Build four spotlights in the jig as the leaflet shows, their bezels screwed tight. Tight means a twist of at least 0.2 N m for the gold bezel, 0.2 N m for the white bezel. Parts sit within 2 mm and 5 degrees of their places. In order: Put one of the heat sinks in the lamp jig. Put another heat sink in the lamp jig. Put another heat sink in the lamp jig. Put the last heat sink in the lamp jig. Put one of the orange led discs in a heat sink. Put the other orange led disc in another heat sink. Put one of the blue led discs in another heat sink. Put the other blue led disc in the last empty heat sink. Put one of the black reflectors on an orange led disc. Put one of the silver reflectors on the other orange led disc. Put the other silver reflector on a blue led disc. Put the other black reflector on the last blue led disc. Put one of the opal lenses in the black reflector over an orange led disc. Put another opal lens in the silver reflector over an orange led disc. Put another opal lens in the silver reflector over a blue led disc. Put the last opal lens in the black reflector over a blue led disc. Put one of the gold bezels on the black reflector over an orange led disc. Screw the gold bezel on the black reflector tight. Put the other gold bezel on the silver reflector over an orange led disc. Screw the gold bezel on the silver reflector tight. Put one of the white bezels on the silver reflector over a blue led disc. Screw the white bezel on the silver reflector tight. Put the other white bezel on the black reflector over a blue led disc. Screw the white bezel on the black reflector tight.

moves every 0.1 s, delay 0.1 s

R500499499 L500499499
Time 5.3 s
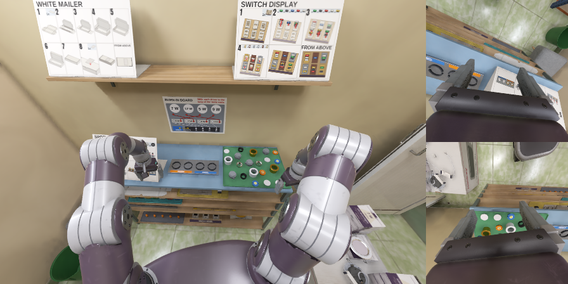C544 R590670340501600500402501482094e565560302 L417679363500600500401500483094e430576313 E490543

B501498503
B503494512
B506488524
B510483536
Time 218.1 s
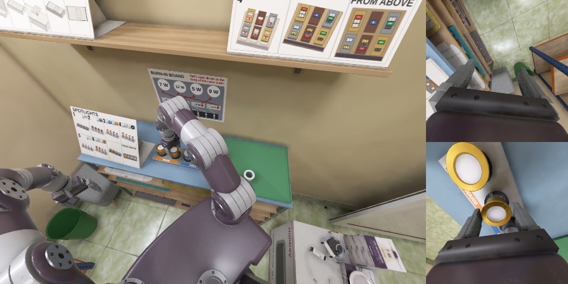C553 R442691375500600500550500587069e471583337 L358677300500600500426500433094e396574264 E458553

R500499499500487500500
R500499500500473501500
R501499500500458501500
R501499499500447500500
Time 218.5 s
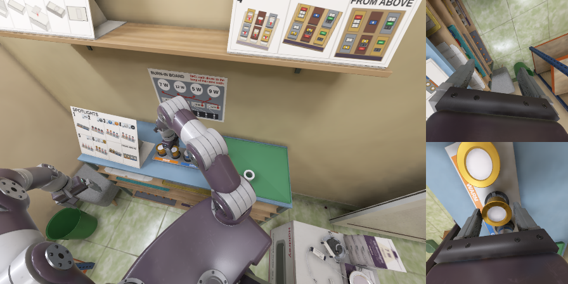C553 R442691375500600500516500599069e471583337 L358677300500600500426500433094e396574264 E458553

R501499499500442500500
R501499499500441501500
R501499500500441501500
R501499499500441500500
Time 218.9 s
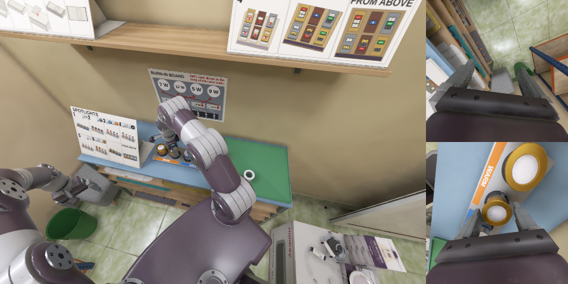C553 R442691375500600500445500584069e471583337 L358677300500600500426500433094e396574264 E458553

R501499499500441500500
R501499499500441500500
R501500499500441500500
R500500499499441500500
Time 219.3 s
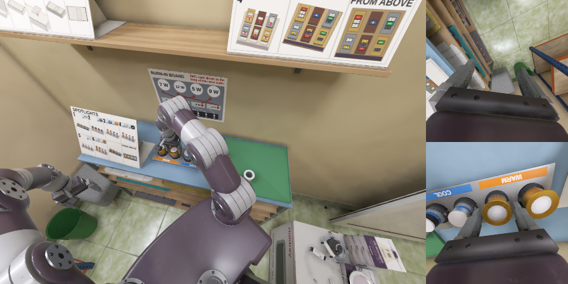C553 R442691375500600501401500513069e471583337 L358677300500600500426500433094e396574264 E458553

R500499499499441500500
R501499500500441500500
R501499499500441500500
R501499499500441500500
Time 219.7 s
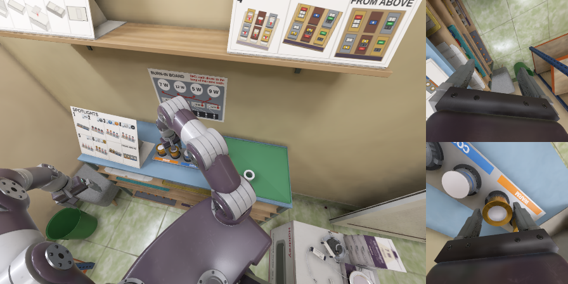C553 R442692375500600500426500433069e471583337 L358677300500600500426500433094e396574264 E458553

R500499499500441501500
R501499500500441501500
R501499500500441500500
R501499499500443500500
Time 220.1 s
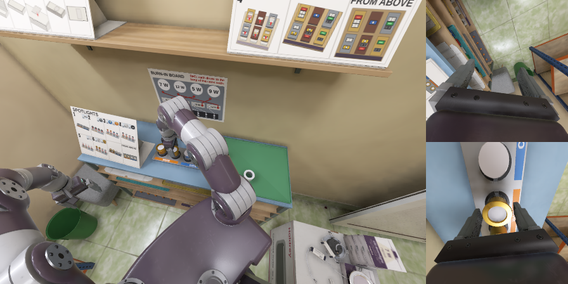C553 R442691375500600500513500401069e471583337 L358677300500600500426500433094e396574264 E458553

R500499499500452500500
R500499499500463500482
R501499499500479500500
hold
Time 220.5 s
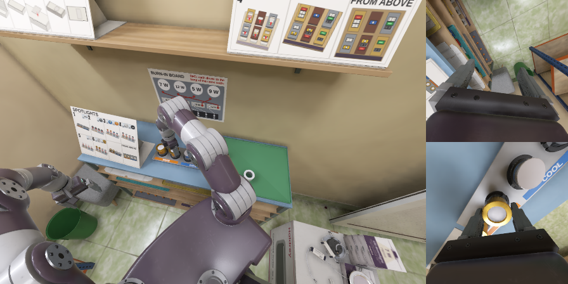C553 R442691375500600500561500421059e471584337 L358677300500600500426500433094e396574264 E458553

hold
R501499500500501500491
hold
hold
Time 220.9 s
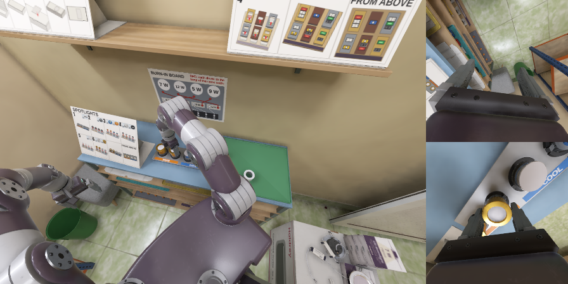C553 R442691375500600500563500422059e471583337 L358677300500600500426500433094e396574264 E458553

R500500499501513500500
R500500499501528500500
R501501499500543500500
R501501500500553500500
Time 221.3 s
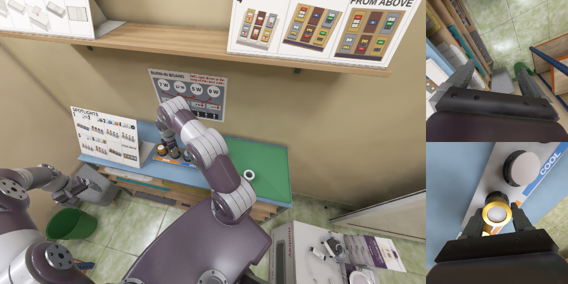C553 R442691375500600500531500405059e471584337 L358677300500600500426500433094e396574265 E458553

R501501500500558500500
R501501500501559500500
R501501500501559500500
R501500500501559500500
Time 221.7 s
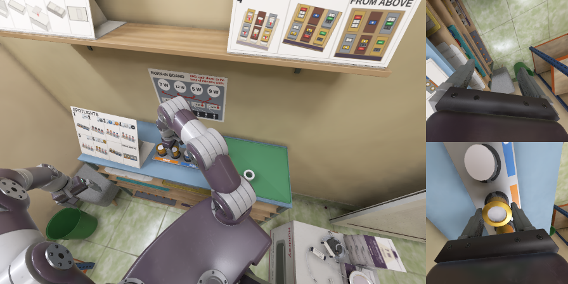C553 R442692375500600500450500414059e471584338 L358677301500600500426500433094e396574265 E458553

R501500500500560500500
R501500500500560499500
R501500500501559499500
R501501500501559499500
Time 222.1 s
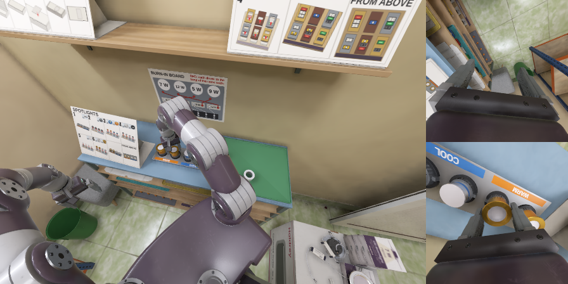C553 R442692375500600500404500472059e471584337 L358677300500600500426500433094e396574265 E458553

R501501500500559500500
R502501500500559500500
R502501500500559500500
R501501500500559499500
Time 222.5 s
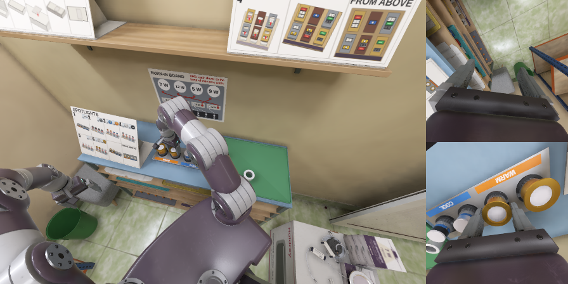C553 R442692375500600500416500554059e471584338 L358677300500600500426500433094e396574265 E458553

R501501499500559499500
R501501499501559500500
R501501499501560500500
R501500499500558500500
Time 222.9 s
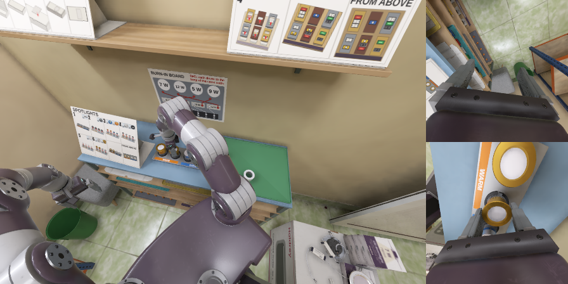C553 R442692375500600501486499599059e471584337 L358677300500600500426500433094e396574265 E458553

R501500499499548500500
R501500499500536500514
R501500499500521500510
hold
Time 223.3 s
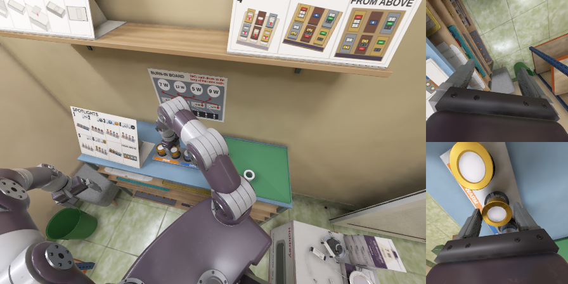C553 R442692375500600501548499588073e471584337 L358677300500600500426500433094e396574264 E458553

R501499500
R501499500500497500500
R501499499500487500500
R501499499500473500500
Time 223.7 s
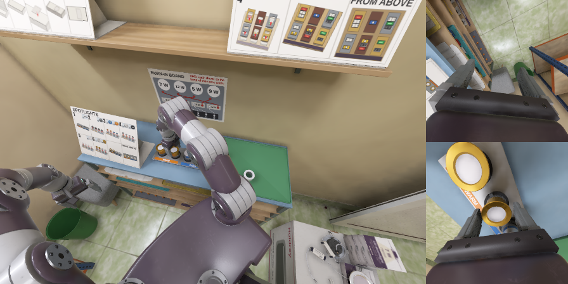C553 R442692375500600500547500588069e471584337 L358677300500600500426500433094e396574264 E458553

R500499499500458500500
R500499499500447500500
R501499499500442501500e498499503 Le499503501
R501499499499441501500
